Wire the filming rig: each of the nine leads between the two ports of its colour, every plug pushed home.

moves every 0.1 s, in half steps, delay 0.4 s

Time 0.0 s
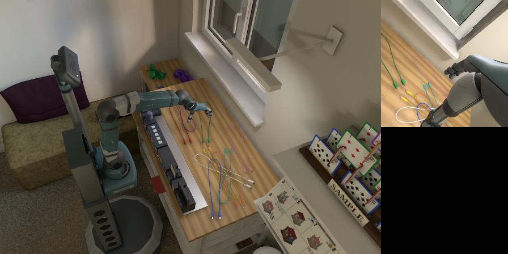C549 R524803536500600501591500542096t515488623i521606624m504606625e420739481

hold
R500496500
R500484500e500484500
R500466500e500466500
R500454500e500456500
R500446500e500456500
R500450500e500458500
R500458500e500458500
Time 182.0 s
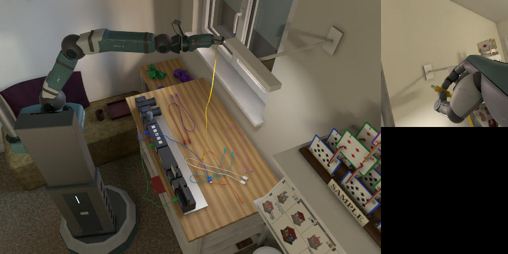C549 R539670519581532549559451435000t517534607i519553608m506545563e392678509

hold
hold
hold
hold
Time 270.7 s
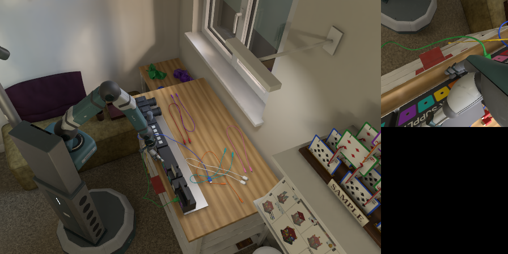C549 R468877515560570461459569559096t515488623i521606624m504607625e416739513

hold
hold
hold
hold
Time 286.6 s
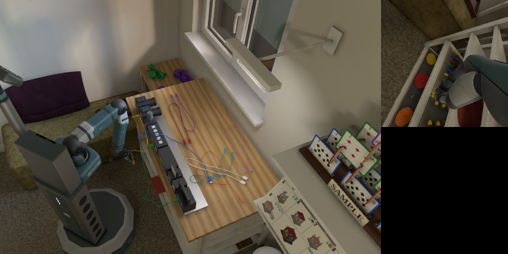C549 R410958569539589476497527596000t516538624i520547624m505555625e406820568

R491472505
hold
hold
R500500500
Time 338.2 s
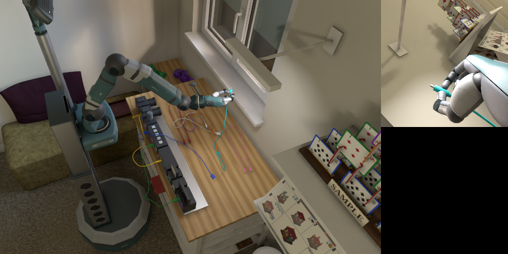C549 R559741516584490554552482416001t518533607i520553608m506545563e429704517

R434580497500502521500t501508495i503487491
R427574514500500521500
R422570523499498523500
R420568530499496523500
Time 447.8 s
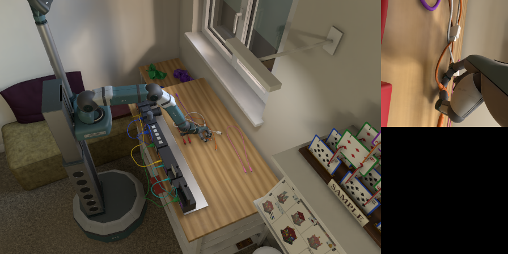C549 R548892569559571460556500583000t516536606i523555608m506545563e461776555

R476402540500490473500t503505498
R472392546502488469500t502507497i500493496
R470388548502488466500t502509496i502492496
R470386542501488465500t501510495i502491495
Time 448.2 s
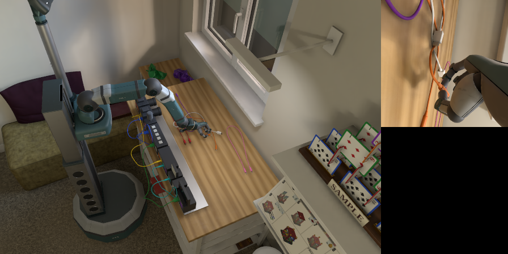C549 R547881572564567462554496584000t518535606i521555608m506545563e460768556

R472384538501488462500t501512494i501490494
R472382538500490460500t501513494i501489493
R472384538503490460500
R473384539503490460500t501513493
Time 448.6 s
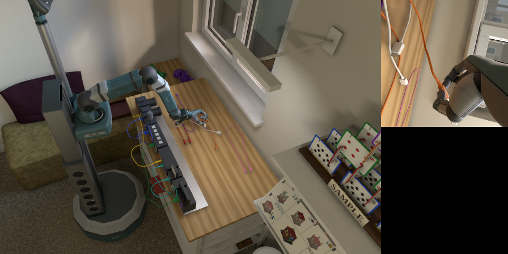C549 R541857582581551469544484589001t520534607i520555608m506545562e455752560

R474382537503492460500
R475380532502494463500
R480378526503496468500
R485376519505496472500
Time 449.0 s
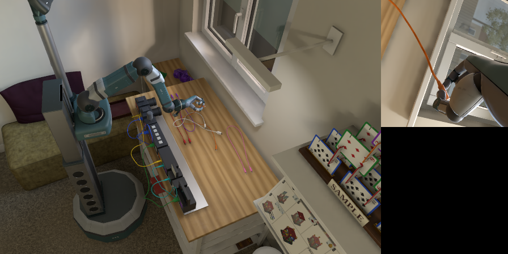C549 R536834589593529476532474591000t520535607i519555607m506545562e449740563

R486376515503498476500
R488374511501500477500
R488372511501500477500
R489372509503500479500
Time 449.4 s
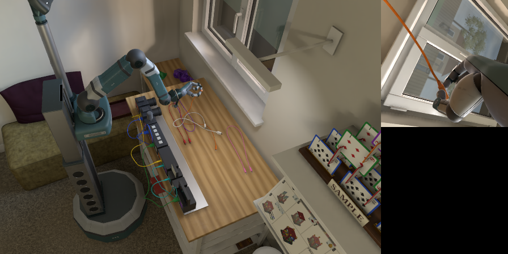C549 R530803597598502481518465592000t520535607i519555607m506545562e441729564

R489374509503500479500
R488376511503500479500
R488380511503500479500
R489388509503500482500
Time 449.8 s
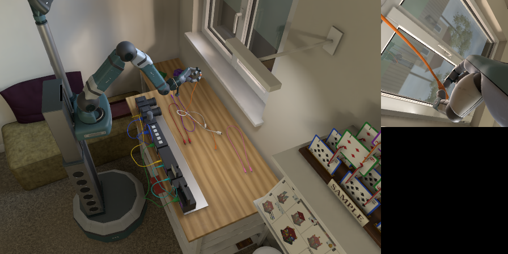C549 R528775599597486482511461591000t520535607i519555607m506545562e431717561

R492414507502500485500
R495444504502500490500
R498474501
R498492501500500497500t499513493
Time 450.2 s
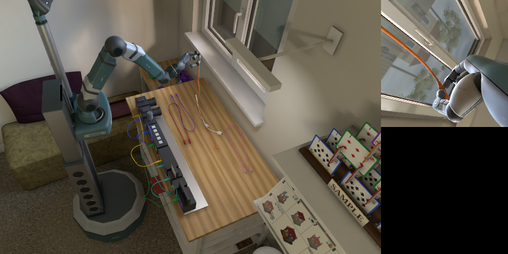C549 R525748601594472481506458590000t520535607i519555607m506545562e420707557

Rt499511494i502491494
Rt499507496i501494496
Rt499506497i501495497
hold
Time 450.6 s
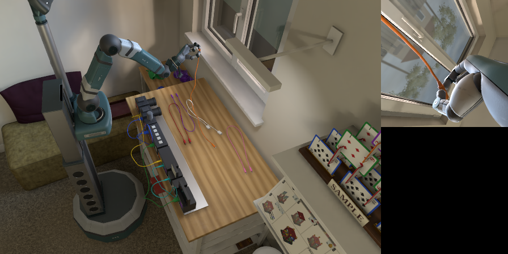C549 R524737602592467481503456590000t520535607i519555607m506545562e415704555

hold
hold
hold
hold
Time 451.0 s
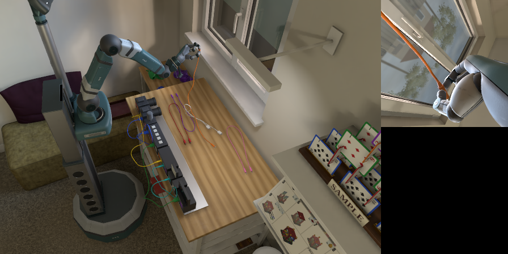C549 R524738602592466481503456590001t519535607i519555608m506545562e415704555

hold
hold
hold
hold
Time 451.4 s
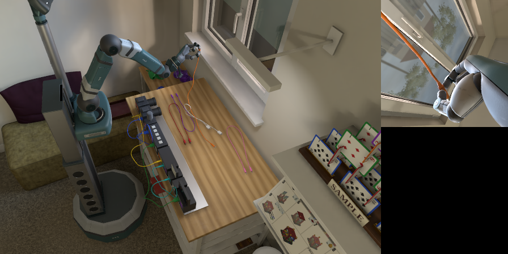C549 R524738602592466481503456590001t518535607i519556608m506545562e415704555

hold
hold
Rt500508495i501492495m500500501
Rt500510495i502491495
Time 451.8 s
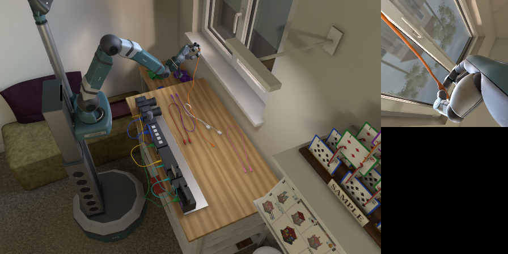C549 R524738602592466481503456590001t518535607i519556608m506545562e415704555

Ri502490495
hold
Ri501490494
hold
hold
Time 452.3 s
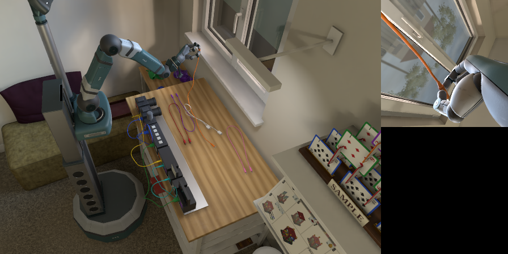C549 R524738602592466481503456590001t518535607i519555608m506545563e415704555

hold
hold
hold
hold
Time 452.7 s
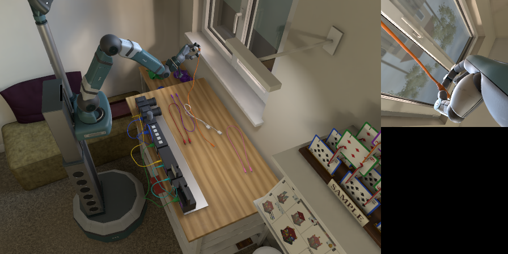C549 R524738602592466481503456590000t517535607i520555608m506545563e415704555

R500496500
R500486500
R502474499
R502456499
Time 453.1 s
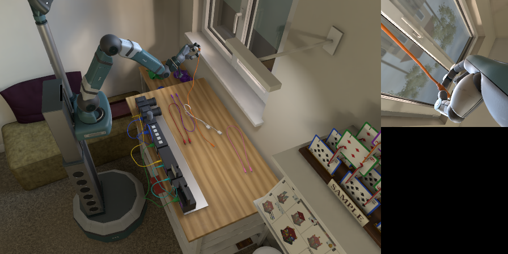C549 R524738602592466481503456590000t517535606i521555608m506545563e415704555

R503438500
R501426502
R501420502
R501420502t503510495
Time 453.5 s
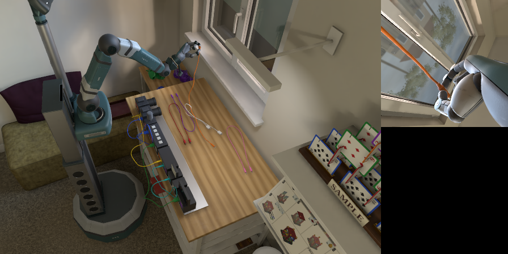C549 R524734602592466480503456590000t517535606i521555608m506545563e414704554

R503420500
R503422500
R500422500
R500426500
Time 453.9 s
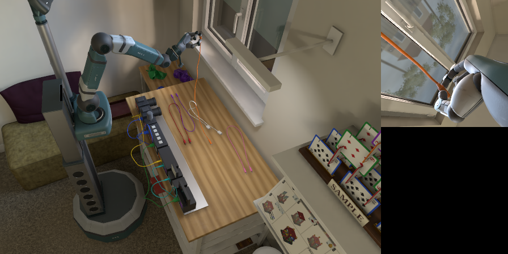C549 R525718602592466480503456590000t517535606i521555608m506545563e407700551

R502430499
R502432496500500500500
R502434496
R502432496
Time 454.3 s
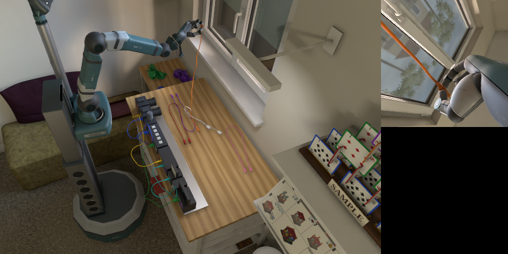C549 R525703602592466480503456590000t517535606i521555608m506545563e401697548

R500430497500500500500
R500432497
R502434496
R502436496500500500500
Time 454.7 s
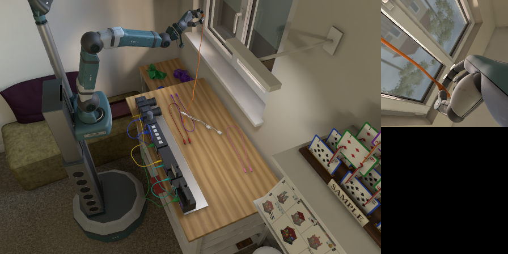C549 R526686602592467480504456590000t517535606i521555608m506545563e398696546

R502440496t503509496i500490493
R500454497500500500500
R500470500
R500486500
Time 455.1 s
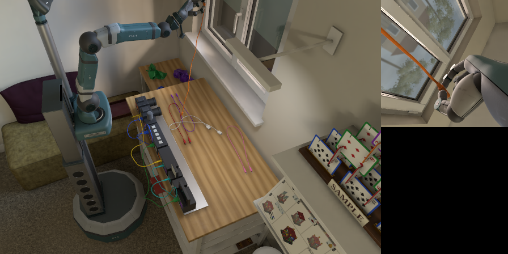C549 R526671601592467479504456590000t517535606i521555608m506545563e396696545

R500496500
hold
hold
hold
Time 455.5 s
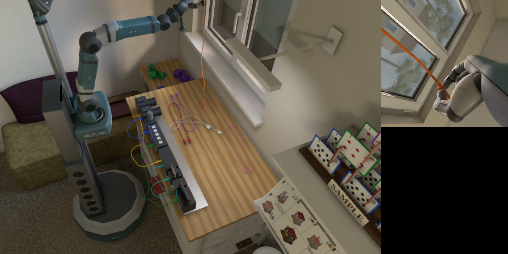C549 R526663600592467479505456590000t519535607i519555608m506545563e396696545

hold
hold
hold
hold
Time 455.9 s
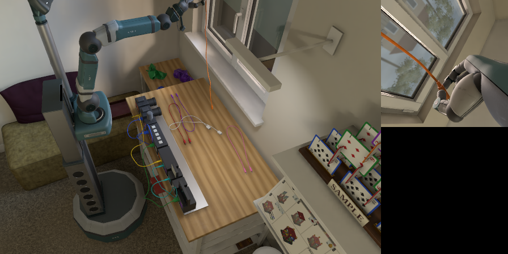C549 R526662600592467479504456590000t519535607i519555608m506545563e396696545

hold
hold
hold
hold
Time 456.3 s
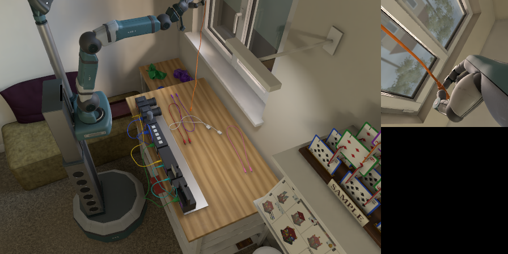C549 R526663600592467479504456590000t519535607i519555608m506545563e396696545

hold
hold
hold
hold
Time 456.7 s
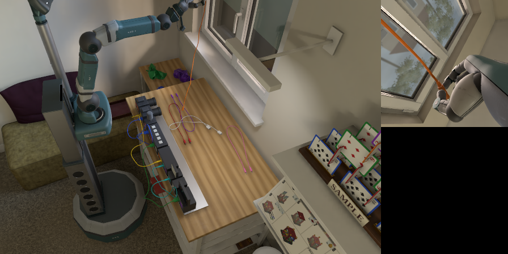C549 R526663600592467479504456590000t519535607i519555608m506545563e396696545

hold
hold
hold
hold
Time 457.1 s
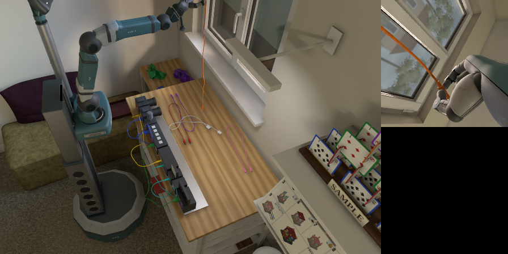C549 R526663600592467479504456590000t520535607i519555608m506545563e396696545

hold
hold
R502502487500502500500t500510495
R507504472500506500500
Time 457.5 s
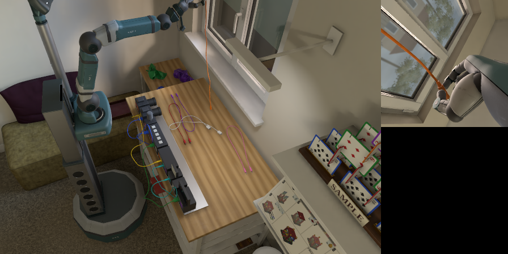C549 R526663600592467479504456590000t520535607i519555608m506545563e396696545

R513508448500510500500
R519512430500512500500
R521516418500516500500
R523516414500516500500
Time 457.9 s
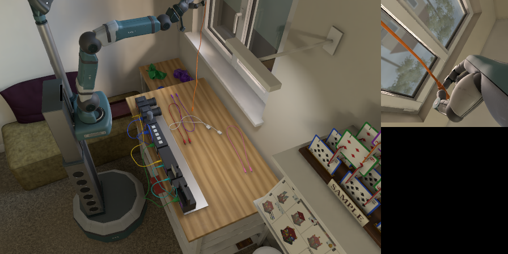C549 R527663599592467478506456590000t519535607i519555608m506545563e396696545

R524516412500516500500t500512494i503489493
R524516412500516500500t500514492i503487491
R523516414500516500500t500516491i503485490
R521516415500516500500t501518489i504484488
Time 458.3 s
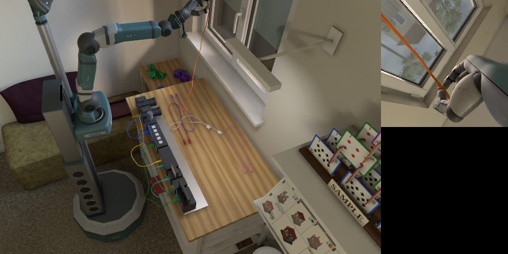C549 R530665586590467471513456589000t519535607i519555608m506545563e395695542

R520518416500516500500t501520488i504482486
R519518419500514500500t502520488i504481486
R518518420500514500500
R518518420500514500500
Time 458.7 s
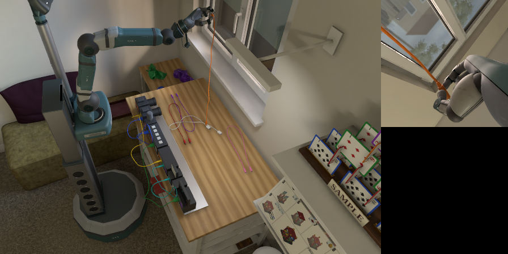C549 R535669566585466459524456587000t519535607i519555608m506545563e395695540

R518518420500514500500
R518518423500514500500
R516522433500512500500t501518489i504482486
R512526444500510500500t501514492i503485489m500500499
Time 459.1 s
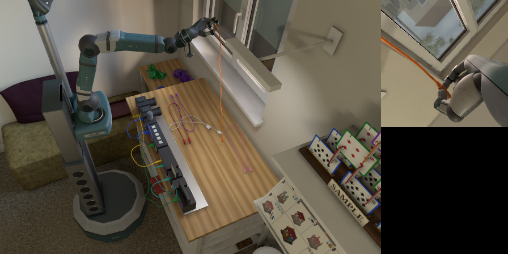C549 R538673551581466451532456584000t519536606i519555608m506545563e397696539

R507532462t500510495i502489492m500501498
R503538479501504502500t500508496i502490493m500500499
R502544493
R501546504500500500500t501509496
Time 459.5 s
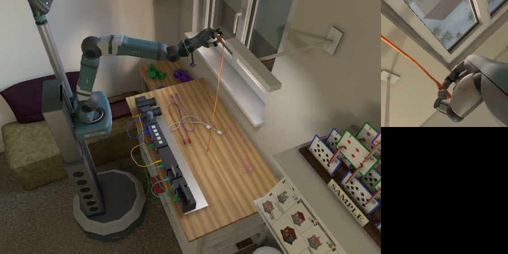C549 R542677535576466444541457580000t518536606i519555608m506545563e400696537

R497544518500496500500
R495544531501494502500
R493544541500492503500
R494544548500492503500
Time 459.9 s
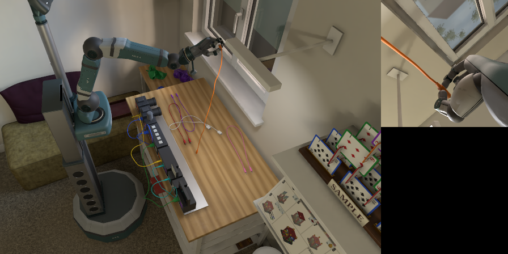C549 R543686530574467441543457579000t517535606i520555608m506545562e402697536

R494546551500492503500
R493550549501492504500
R490558549501490507500
R487564546501492507500
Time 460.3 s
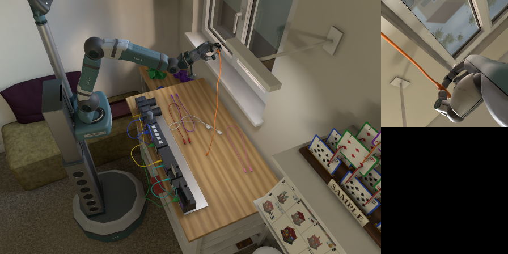C549 R542696537577468445540457581000t517535606i520555608m506545562e403697537

R486570544501492507500
R486576544501492510500
R485580540502492511500
R481582536502492511500
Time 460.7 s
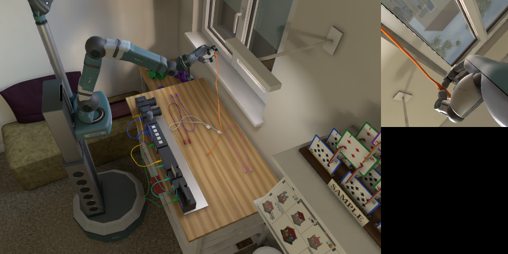C549 R540708548582471450536458583000t517535606i520555608m506545562e404697539

R476590524502494517500
R471598509501496526500
R465606496502496533500t502510496i501489492m500500501
R461612489503498534500t503512495i502487491
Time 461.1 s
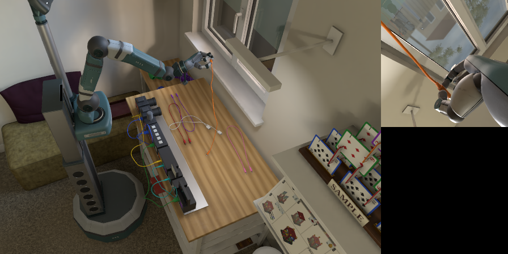C549 R537723556586476455533460585000t517535606i520555608m506545562e406698541

R460614485503500537500t503514493i502485489
R462612481503502540500t502516492i503484488
R462610475504504541500t502518490i504483487
R462610469506506543500t502520489i504481485
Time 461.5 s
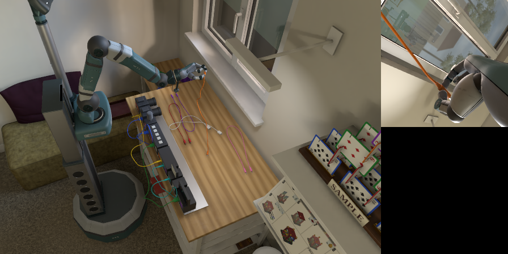C549 R530748559591495459538466586000t518535606i520555608m506545562e405698541

R464608465507508544500
R464606462508510546500
R466604461508512546500i504481484
R470594465509512543500
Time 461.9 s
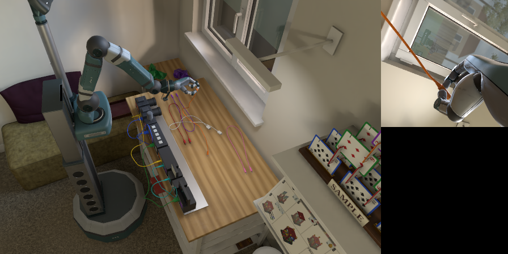C549 R521773554588523458547476585000t519536606i519555608m506545563e405698541

R478572474505510533500
R484546482503506521500
R492522491502504511500t502518490i504482486
Rt501514493i503485489m500500499
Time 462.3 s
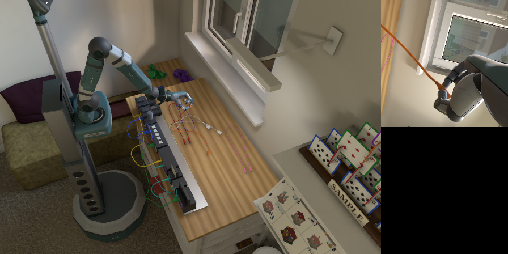C549 R513797546572552454559489580000t519536606i519555608m506545563e407699540

Rt500509496i502488492m500500498
R500498500t500508497i502490493m500500499
hold
Rm500500501
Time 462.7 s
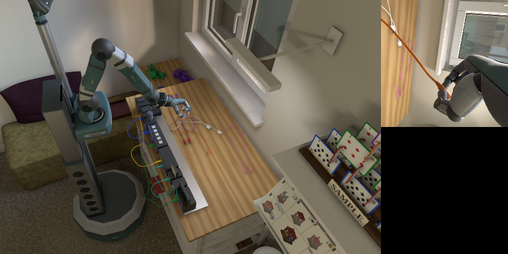C549 R510806543562562453564495577000t519536606i519555608m506545563e410700539

hold
hold
hold
hold
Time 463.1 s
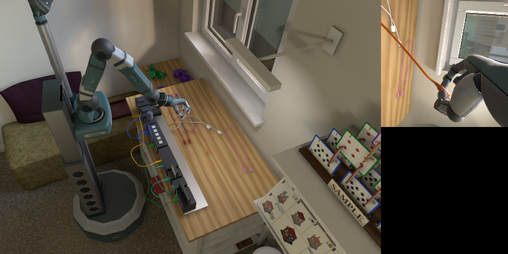C549 R510806543562563453564495577000t518535607i521555608m506545561e410700539

hold
B495500501
B482500501
R497498497t502509496i500489492 B466500500
B454500500
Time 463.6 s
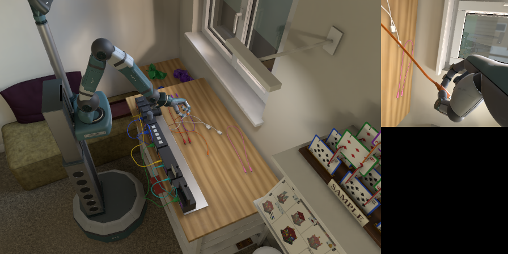C549 R510806543562563453564495577000t518535607i521555608m506545562e410700539

R493496498 B450500500
Ri502490493 B453500500
B462500500
B477500500
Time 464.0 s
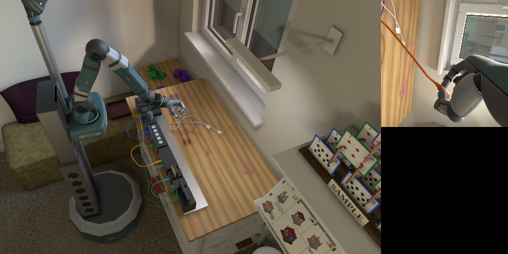C549 R501807540562563452564496577000t518535607i519555608m506545562e403700537

hold
hold
Ri497490492
hold
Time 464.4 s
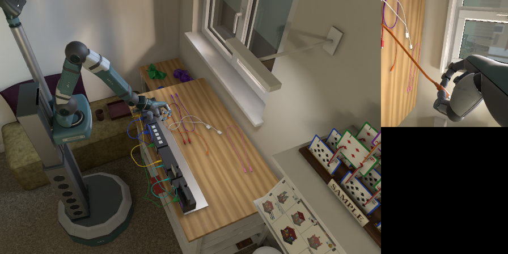C549 R483806535562562453564495577000t519535607i523554608m506545562e384700531

hold
Rt502509495i501490493
hold
hold
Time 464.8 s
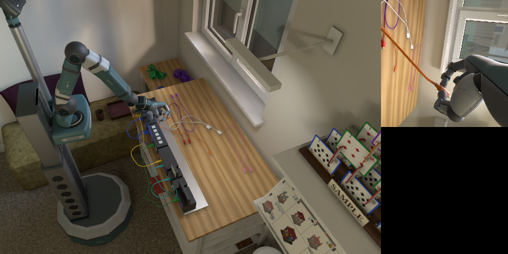C549 R482807535562563453564495577000t518535607i521555608m506545562e382700531

hold
Rt502509496i497490492
hold
hold
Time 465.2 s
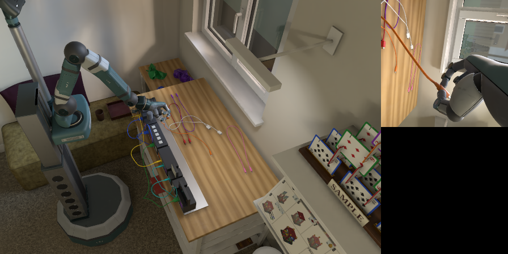C549 R482806535562563453564495577000t519535607i523554608m506545562e382700531

hold
Ri501490494
hold
hold
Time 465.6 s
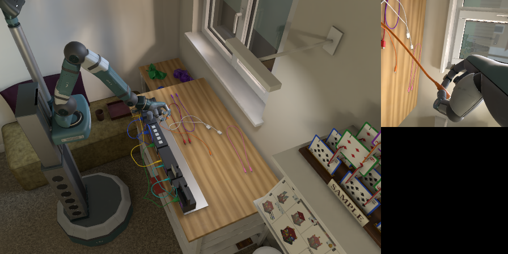C549 R482806535562563453564495577000t519535607i520555607m506545562e382700531

hold
hold
Ri499490493
hold
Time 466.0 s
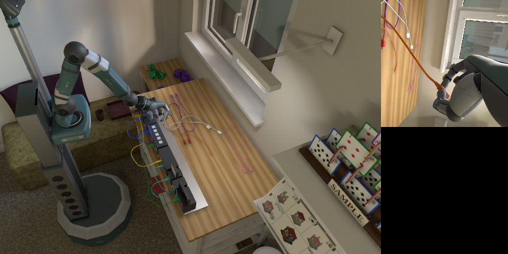C549 R482806535562563453564495577000t520535607i522555608m506545562e382700531

hold
hold
hold
hold
